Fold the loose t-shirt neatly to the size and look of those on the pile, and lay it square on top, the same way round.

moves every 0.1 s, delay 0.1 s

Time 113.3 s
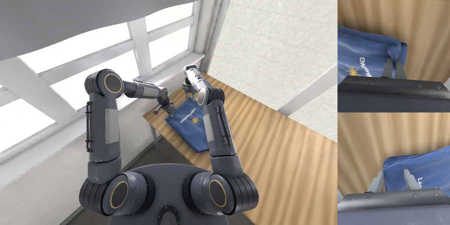C555 R540673404513598484568480430051e544598338 L504677368529596498433521571008e446569326 E500554

R491498489498501506500
R490499487498501506500
R490499487498501507500
R490499487497501507500
R490499488497501507500
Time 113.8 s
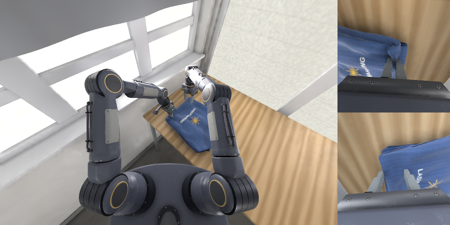C555 R536672399501598481569485429051e548591336 L504677368529596498433521571008e446569326 E500554

R492499491498501505500e500497499
R495500493499501504500e500497499
R497503495e501501500
R499507498
R500509499
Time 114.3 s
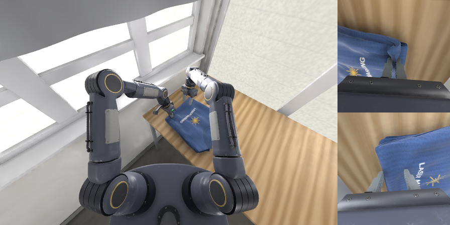C555 R533673396494597478569488428051e549589336 L504677368529596498433521571008e446569326 E500554

R500508499
R500506499
R500504499
hold
hold
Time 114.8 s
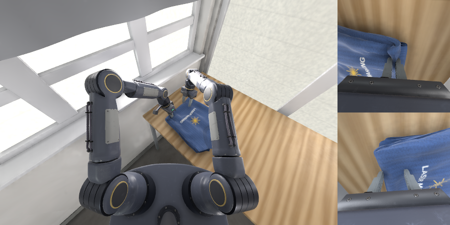C555 R533677396494597478569488428051e549591336 L504677368529596498433521571008e446569326 E500554

R500500498
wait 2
R500496499
R500493499500500499500
R500490499
R500489499
R501491500501500500500
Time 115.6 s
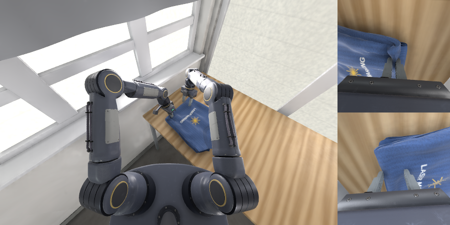C555 R533675396495597478569487428051e549590336 L504677368529596498433521571008e446569326 E500554

R503494502502500499500
R506497505502500499500
R507499507503500498500
R509500508503500498500
R509499508504499498500
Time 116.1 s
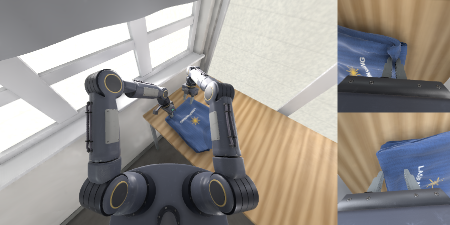C555 R535672398497598481568489428051e549589336 L504677368529596498433521571008e446569326 E500554

R509499508504499498500
R508499507503500498500
R507500506502500499500
R504500503502500499500
R502502501
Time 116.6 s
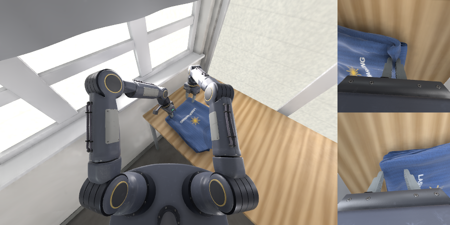C555 R539673403500599486569490428051e550591336 L504677368529596498433521571008e446569326 E500554

R500506500
R500508499
R500507499
R500506498
R500505498
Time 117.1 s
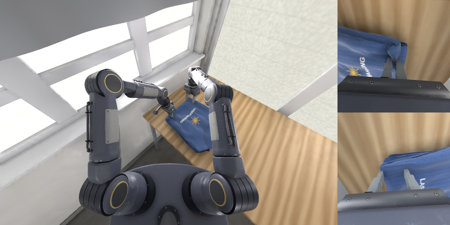C555 R540676403500599488569491428051e550592337 L504677368529596498433521571008e446569326 E500554

hold
hold
hold
hold
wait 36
R500500498501500501500
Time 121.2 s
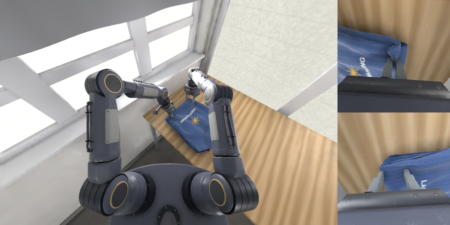C555 R540677403500599488569491428051e550593337 L504677368529596498433521571008e446569326 E500554

R501502498504500502500
R501504497505500503500
R500504498
R500504498
hold
